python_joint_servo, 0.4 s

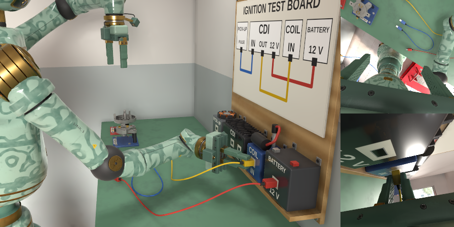R joints 41 9 -17 62 -40 -106 31, 597 -436 935, 24 -97 0, 0 0 100, 15. L joints 132 12 -96 92 -92 110 -137, 412 -2 1176, 0 0 -100, 0 -100 0, 110. Torso joints 317. Base. Camera 16 -1015 1291, 49 83 -26, 86 -51 -1
right.servo_j([0.715, 0.153, -0.305, 1.082, -0.701, -1.842, 0.543])
right.gripper.move(0.015)
left.servo_j([2.301, 0.201, -1.680, 1.599, -1.611, 1.919, -2.394])
left.gripper.move(0.110)
torso.move(0.317)
base.move(0.000, 0.000, 0.000)

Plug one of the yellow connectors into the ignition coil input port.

right.servo_j([0.715, 0.153, -0.305, 1.084, -0.700, -1.841, 0.540])
right.gripper.move(0.028)
